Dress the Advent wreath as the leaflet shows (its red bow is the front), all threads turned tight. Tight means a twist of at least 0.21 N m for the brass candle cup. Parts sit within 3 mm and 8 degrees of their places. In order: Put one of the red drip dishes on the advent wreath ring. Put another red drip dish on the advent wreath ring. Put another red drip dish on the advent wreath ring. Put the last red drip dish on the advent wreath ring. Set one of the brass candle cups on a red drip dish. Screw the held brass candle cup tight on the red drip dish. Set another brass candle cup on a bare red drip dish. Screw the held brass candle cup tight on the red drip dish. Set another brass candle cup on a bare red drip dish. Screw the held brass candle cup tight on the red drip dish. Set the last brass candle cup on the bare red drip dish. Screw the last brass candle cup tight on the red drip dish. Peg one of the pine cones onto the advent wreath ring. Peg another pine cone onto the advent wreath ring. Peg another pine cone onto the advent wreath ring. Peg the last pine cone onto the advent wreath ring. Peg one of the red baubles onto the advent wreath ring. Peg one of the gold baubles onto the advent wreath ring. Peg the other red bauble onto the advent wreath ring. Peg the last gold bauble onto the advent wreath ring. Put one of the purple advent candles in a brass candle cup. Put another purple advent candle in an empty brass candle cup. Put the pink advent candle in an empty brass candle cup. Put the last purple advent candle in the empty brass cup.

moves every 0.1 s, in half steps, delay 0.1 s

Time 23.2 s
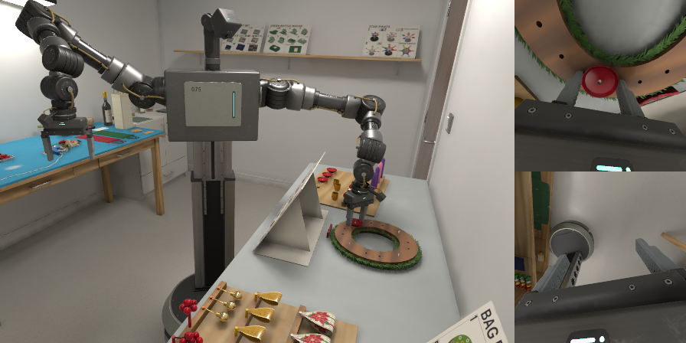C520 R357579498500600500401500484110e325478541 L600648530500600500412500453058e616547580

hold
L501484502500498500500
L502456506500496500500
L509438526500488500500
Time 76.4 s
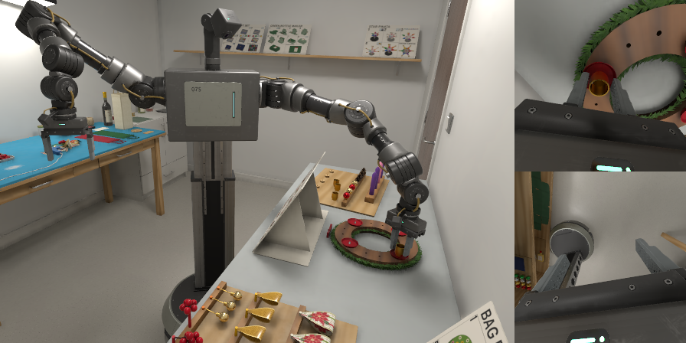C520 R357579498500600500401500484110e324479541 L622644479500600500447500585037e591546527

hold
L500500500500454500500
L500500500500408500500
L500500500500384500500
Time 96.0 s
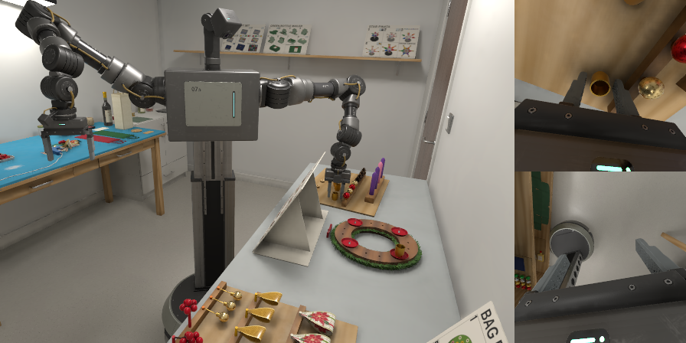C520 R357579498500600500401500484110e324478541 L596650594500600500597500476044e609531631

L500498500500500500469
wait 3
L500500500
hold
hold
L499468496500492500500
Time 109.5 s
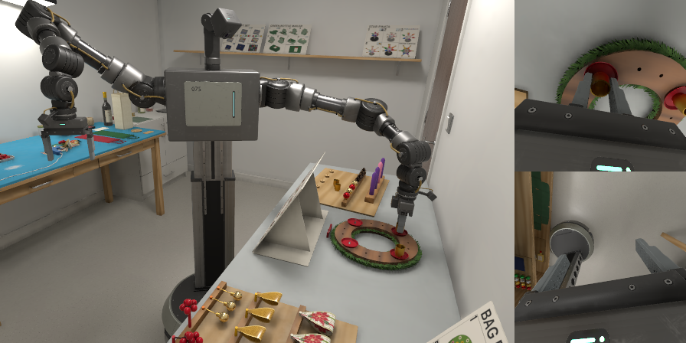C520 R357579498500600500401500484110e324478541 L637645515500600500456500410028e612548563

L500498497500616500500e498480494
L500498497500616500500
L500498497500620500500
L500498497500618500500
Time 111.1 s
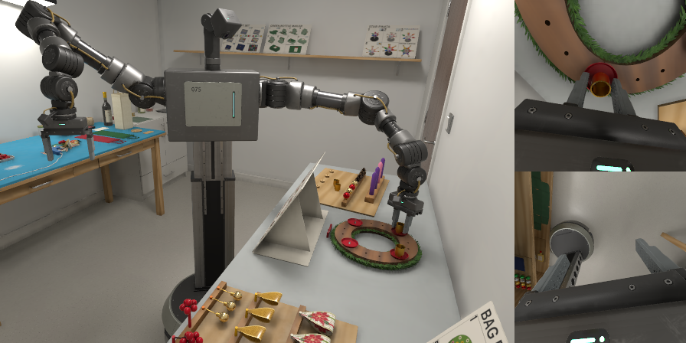C520 R357579498500600500401500484110e324479541 L637644514500600500443500582037e612541560

L500500500500384500500
L501500502500384500500
L500500500500382500500e499506506
L500500500500382500500
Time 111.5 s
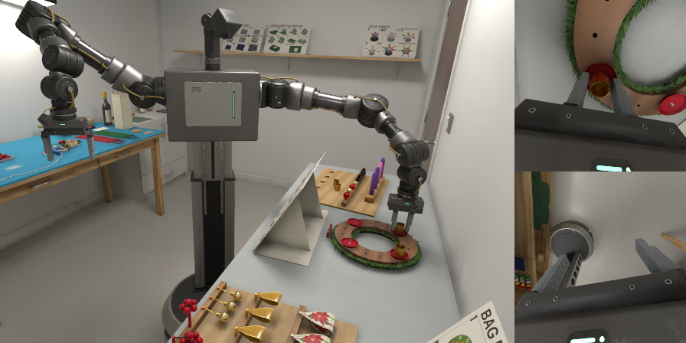C520 R357579498500600500401500484110e325479541 L637644515500600500400500504037e612545562

L498500501500384500500
L500500503500382500500
L500500500500382500500
L500500500500382500500
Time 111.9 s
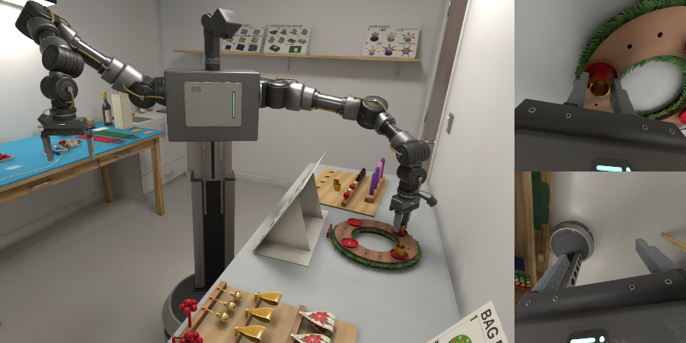C520 R357579497500600500401500484110e325479541 L637644515500600500422500437037e612546563

L500500500500384500500
L500500500500382500500
L500500500500382500500
L500500500501382502500
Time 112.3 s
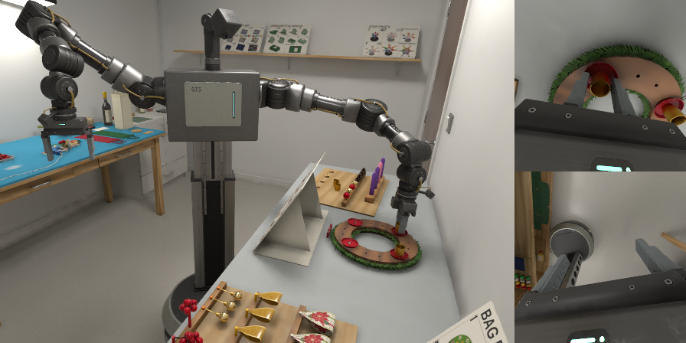C520 R357579498500600500401500484110e325479541 L637644515500600500494500400037e612549564

L500498500500382500500e500506497
L499500498500380500500
L499500498500384500500
L498500501500384500500
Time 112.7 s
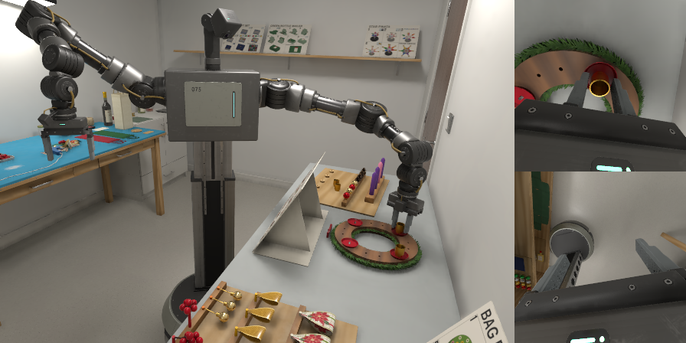C520 R357579498500600500401500484110e324479541 L637644515500600500577500436037e612551564

L500498500500382500500
L501500502500380500500
L500500500500382500500
L500500500500384500500
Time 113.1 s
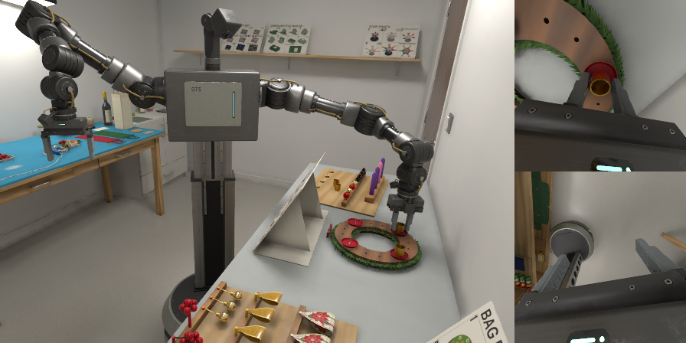C520 R357579498500600500401500484110e324479541 L637644515500600500599500513037e611554565

L500500500500384500500
L498500501498382501500e501504502
L500500500498380501500
L500500500500382500500
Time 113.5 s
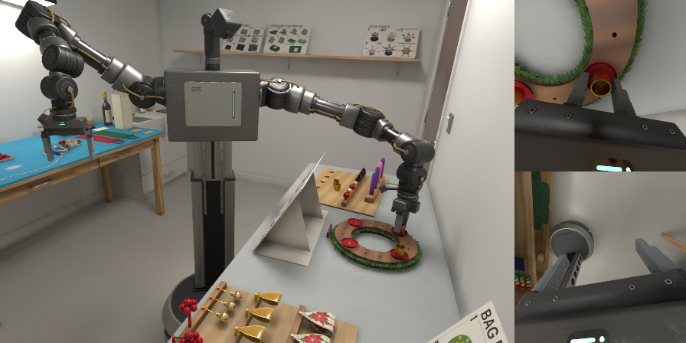C520 R357579498500600500401500484110e324479541 L637644515500600500566500575037e611555565

L501500502500390500500
L500498500500428500500
L500500500500470500500
hold
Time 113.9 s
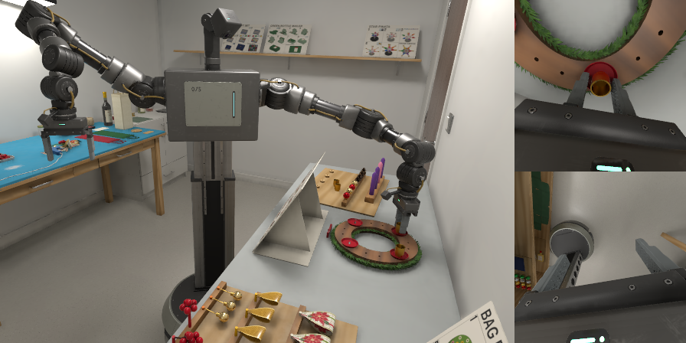C520 R357579498500600500401500484110e324478541 L637644515500600500501500600037e611557565

L498500501500500500482
hold
hold
hold
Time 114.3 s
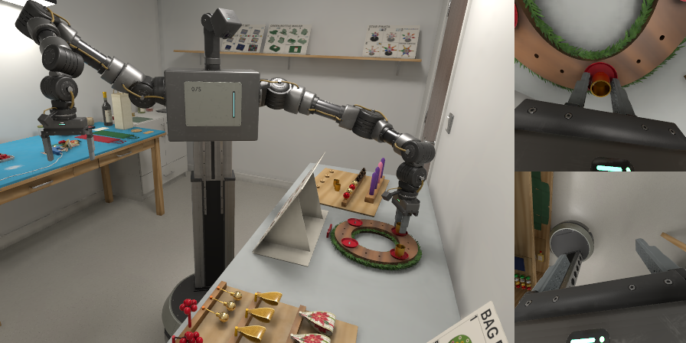C520 R357579498500600500401500484110e324478541 L637644515500600500498500600029e611557565

hold
hold
L500500497500548500500
L500500497500594500500
L500500497500616500500
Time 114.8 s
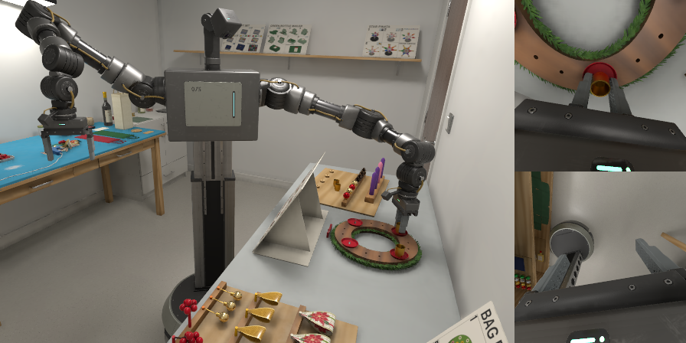C520 R357579498500600500401500484110e324478541 L637644515500600500508500600028e611557565

L500500497500618500500
L502500499500618500500
L502500499500620500500
L502500499500618500500e504482495
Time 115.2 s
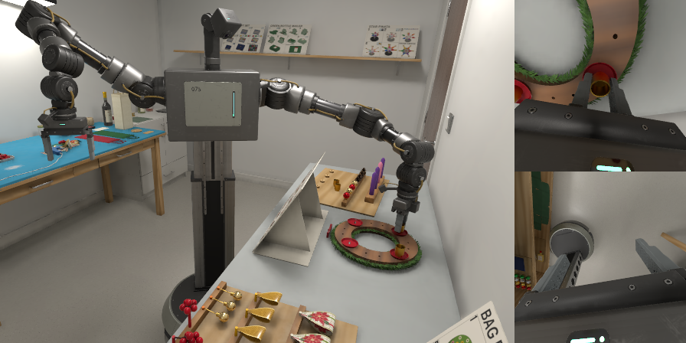C520 R357579498500600500401500484110e325478541 L637644515500600500578500562028e611555565

L500500497500618500500
L500500497500620500500
L500500497500618500500
L500498497500618500500
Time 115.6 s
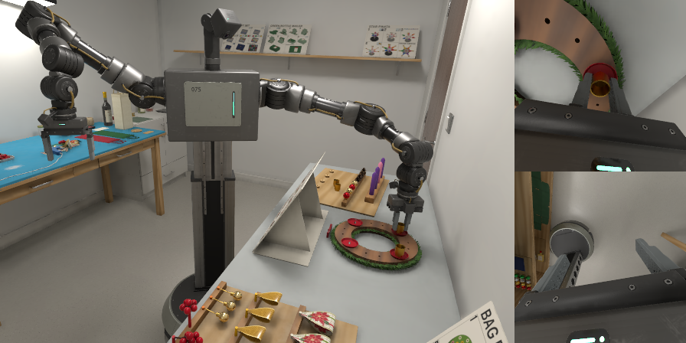C520 R357579498500600500401500484110e325479541 L637644515500600500599500484028e612552565

L499498498500618500500
L499498498500618500500
L499498498500618500500
L499498498500618500500
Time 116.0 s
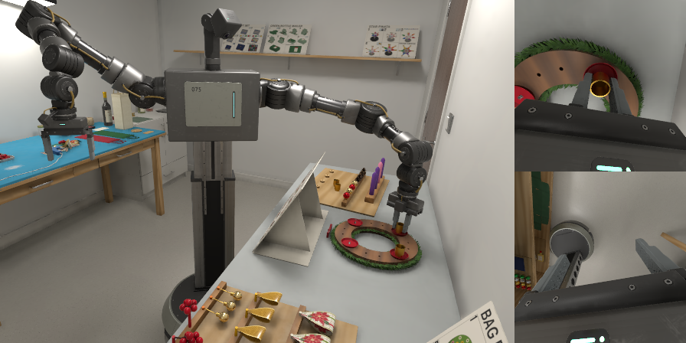C520 R357579498500600500401500484110e325479541 L637645515500600500546500411028e612550564

L499498498500618500500
L499498498500618500500
L499498498500618500500e499482496
L499498498500618500500
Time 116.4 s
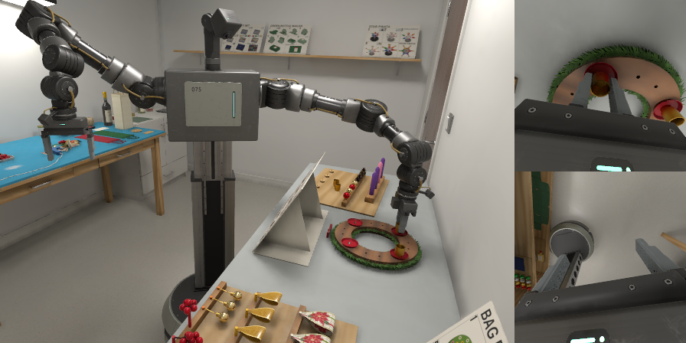C520 R357579498500600500401500484110e325479541 L637645515500600500476500403028e612549564

L499498498500618500500
L499498498500620500500
L499498498500616500500
L499498498500616500500
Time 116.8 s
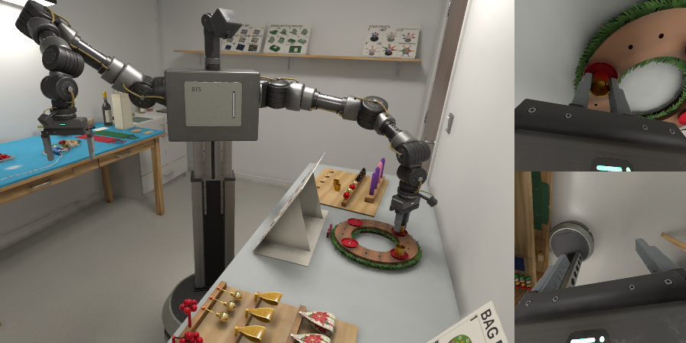C520 R357579498500600500401500484110e324479541 L637645515500600500412500453028e612546562

L499498498500618500500
L499498498500620500500
L499498498500618500500e498478491
L499498498500618500500
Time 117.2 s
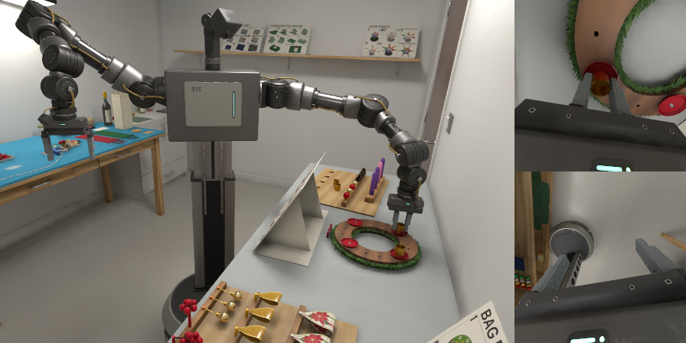C520 R357579498500600500401500484110e324479541 L637645515500600500405500532028e612544561

L499498498500610500510
L499498498500572500509
hold
hold
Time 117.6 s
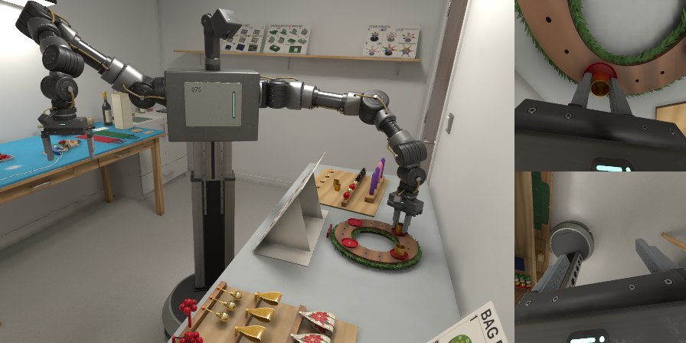C520 R357579498500600500401500484110e325479541 L637644514500600500450500587036e612540560

L501500502500500500500
hold
hold
L501500502
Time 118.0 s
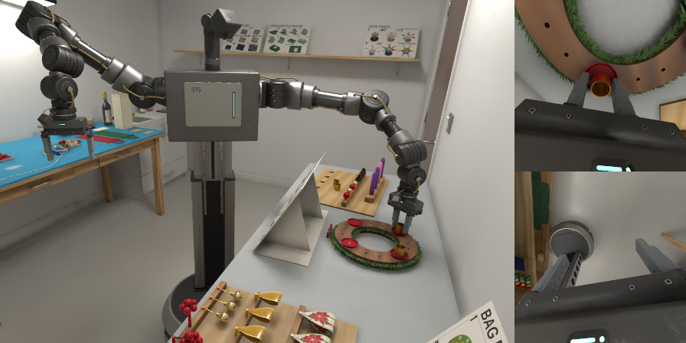C520 R357579498500600500401500484110e325479541 L637644514500600500452500588037e612540560

hold
hold
L500500500500454500500
L500500500500410500500
L500500500500388500500
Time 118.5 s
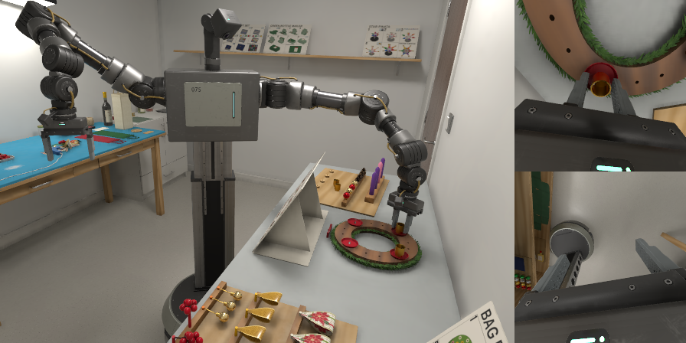C520 R357579498500600500401500484110e325479541 L637644515500600500436500576037e612541560

L500500500500386500500
L500500500500386500500
L498500501500386500500
L498498501500386500500
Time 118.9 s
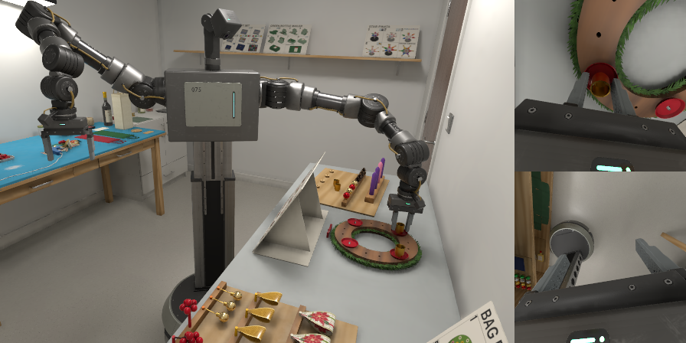C520 R357579498500600500401500484110e325479541 L637644514500600500400500508037e612544561

L500498500500386500500
L500500500500386500500
L500502500500386500500
L500500500500386500500
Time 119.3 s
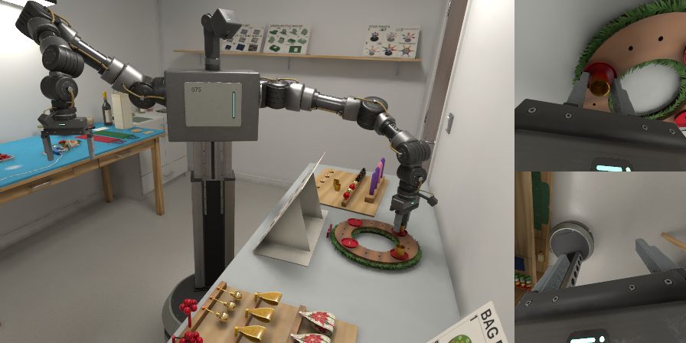C520 R357579498500600500401500484110e325479541 L637644515500600500425500434037e612546563

L500500500500384500500
L500500500500386500500e500504500
L500500500500386500500
L499498498500386500500
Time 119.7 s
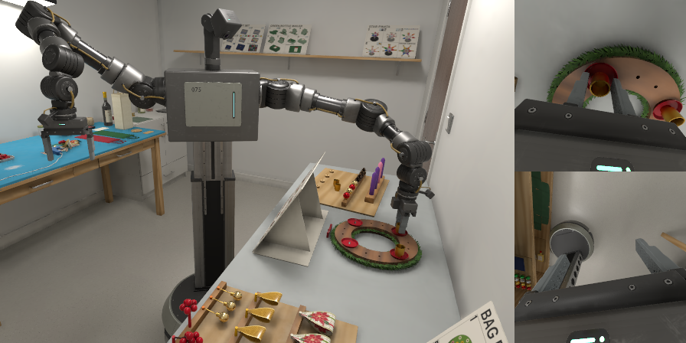C520 R357579498500600500401500484110e325479541 L637645515500600500496500400037e612549564

L500500500500384500500
L501500502500384500500
L500500500500394500500
L500500500500430500500
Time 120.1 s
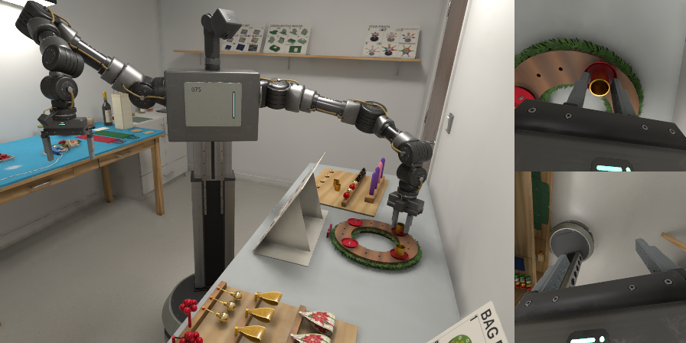C520 R357579498500600500401500484110e325479541 L637644515500600500569500428037e612551564

hold
hold
L498500501500500500482
hold
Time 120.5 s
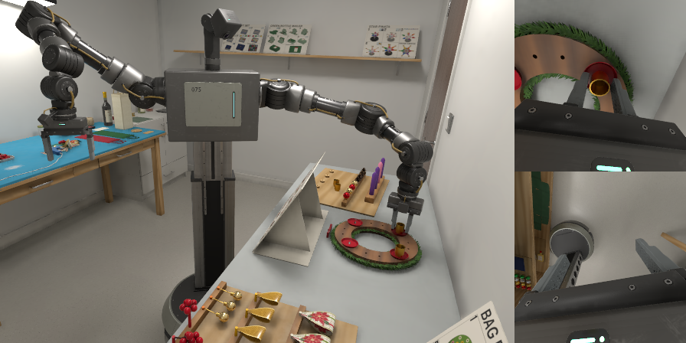C520 R357579498500600500401500484110e325479541 L637644515500600500583500444037e612552564

hold
hold
L500498500500508500500
L500498500500546500500
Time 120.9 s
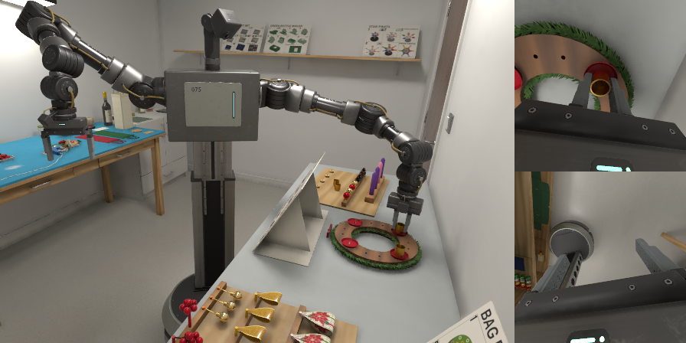C520 R357579498500600500401500484110e325479541 L637645515500600500582500442028e612551565

L500498500500586500500
L502498499500610500500
L502498499500614500500
L502498499500614500500e499484496
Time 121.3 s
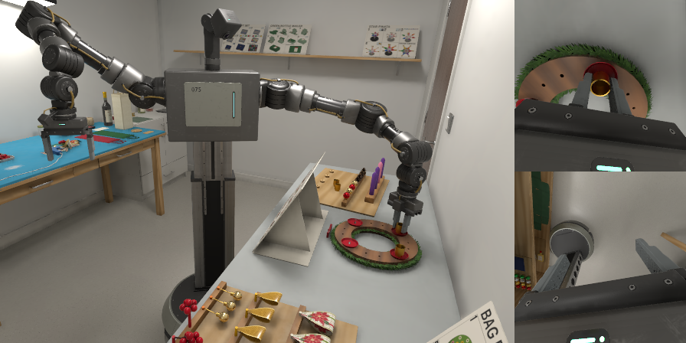C520 R357579498500600500401500484110e325479541 L637645515500600500537500407028e612550564

L502498499500614500500
L502498499500614500500
L502498499500614500500
L502498499500616500500
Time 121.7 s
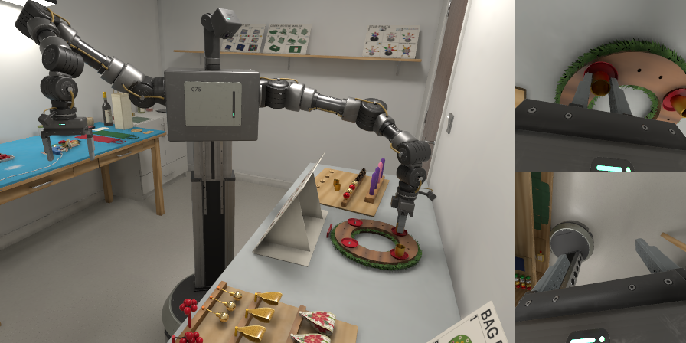C520 R357579498500600500401500484110e324478541 L637645515500600500460500409028e612548564

L502498499500614500500
L500498497500614500500
L500498497500616500500
L500498497500614500500e498482491
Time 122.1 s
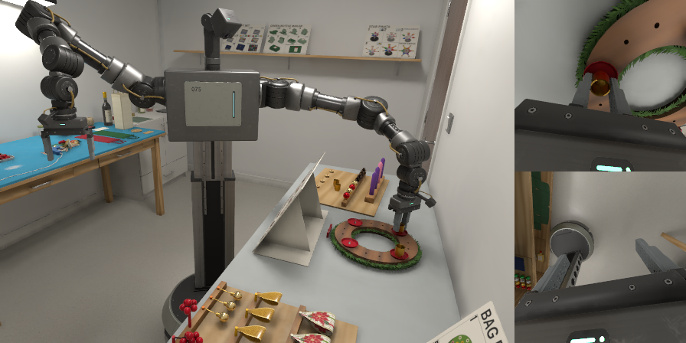C520 R357579498500600500401500484110e324479541 L637645515500600500406500466028e612546563

L500498497500616500500
L500498497500616500500
L499498498500616500500
L500498500500616500500
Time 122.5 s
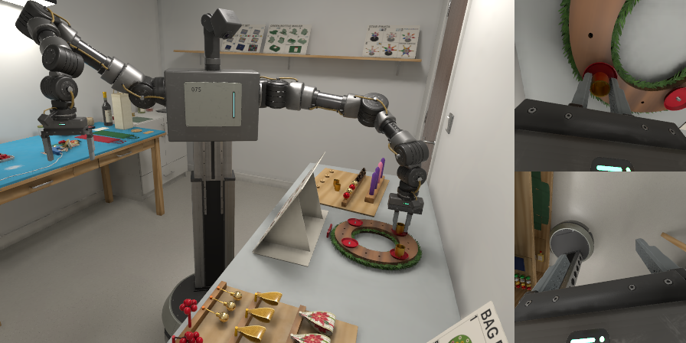C520 R357579497500600500401500484110e325479541 L637645515500600500410500543029e612543561

L500498500500610500500
L501498502500574500500
L501498502500532500500
hold
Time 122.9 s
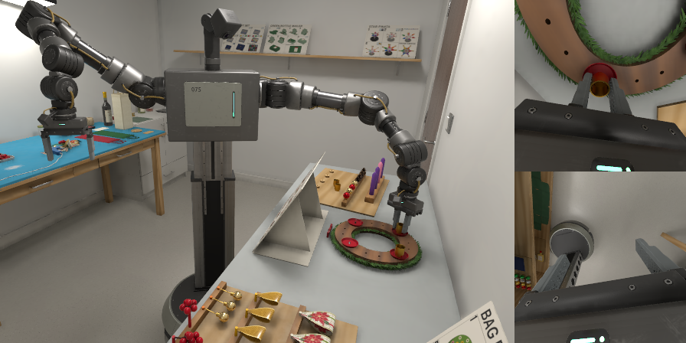C520 R357579498500600500401500484110e325479541 L637644514500600500451500587029e612541560

hold
hold
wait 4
L498496501500500500510
L498496501500500500509
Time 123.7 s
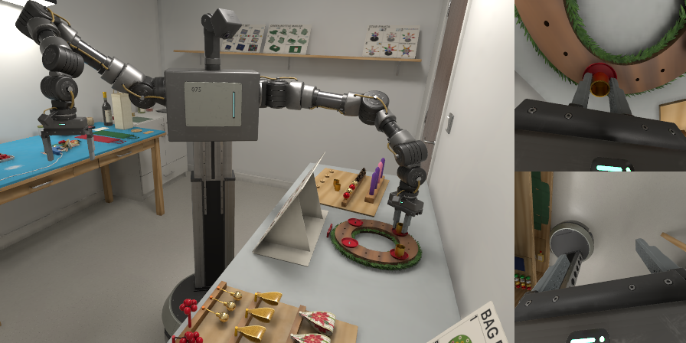C520 R357579498500600500401500484110e325479541 L637644514500600500452500587028e612541560

hold
L501500502
L501500502500478500500
L500502500500440500500
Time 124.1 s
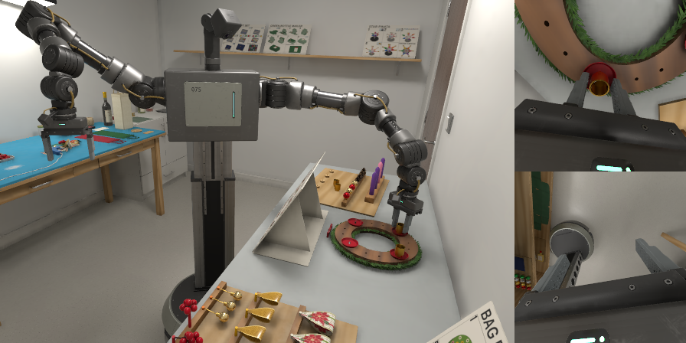C520 R357579498500600500401500484110e325479541 L637644515500600500451500587037e612541561

L500500500500410500500
L501500502500398500500
L500500500500394500500
L500500500500396500500
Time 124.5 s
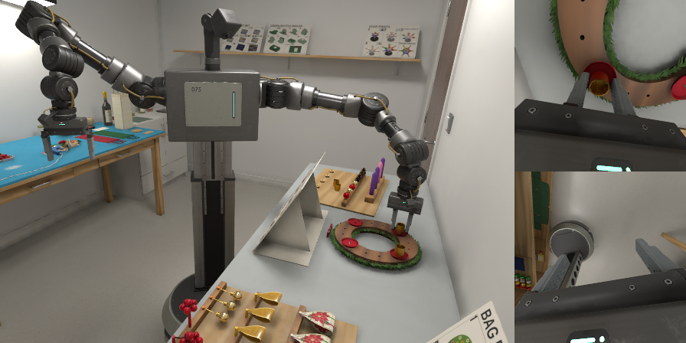C520 R357579498500600500401500484110e325479541 L637644515500600500409500542037e612543562

L500500500500396500500e500502500
L500500500500396500500
L498500501500396500500
L498500501500396500500
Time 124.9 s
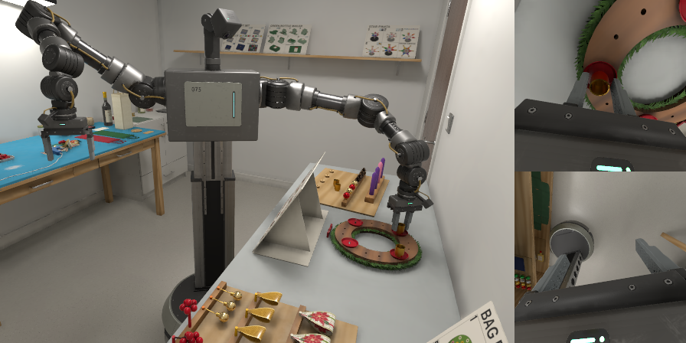C520 R357579498500600500401500484110e325479541 L637644515500600500408500462037e612545562

L500500500500396500500
L500500500500396500500
L500500500500396500500
L500498500500394500500
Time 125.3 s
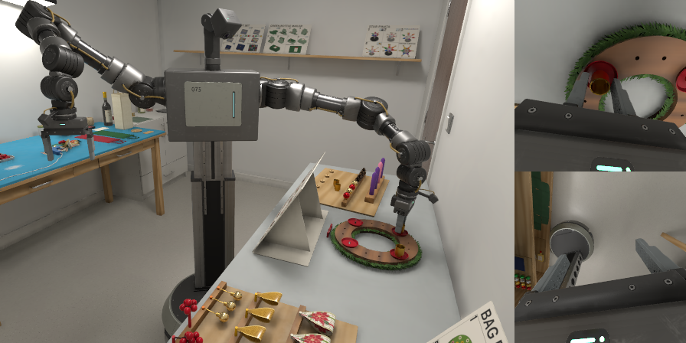C520 R357579498500600500401500484110e325479541 L637644515500600500449500414037e612547563

L500500500500396500500
L500500500500396500500
L500500500500418500500
L500500500500456500500
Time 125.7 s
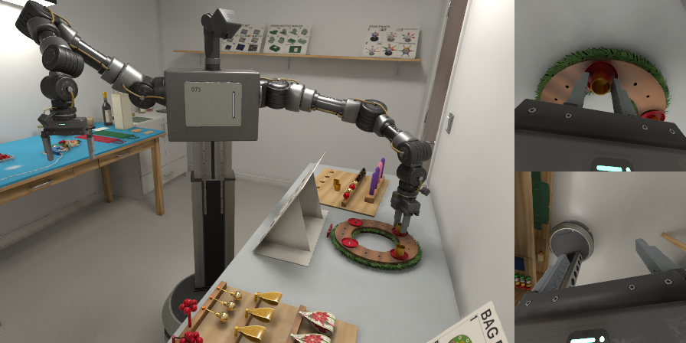C520 R357579498500600500401500484110e324479541 L637644515500600500523500403037e612549564

hold
hold
hold
hold
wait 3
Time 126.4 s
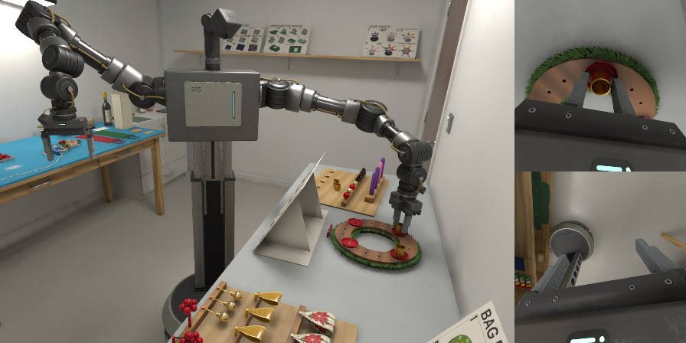C520 R357579498500600500401500484110e325479541 L637644515500600500529500404037e612550564

L500480500
L498460504500498500500
L491448532500488500500
L482454563500476500500
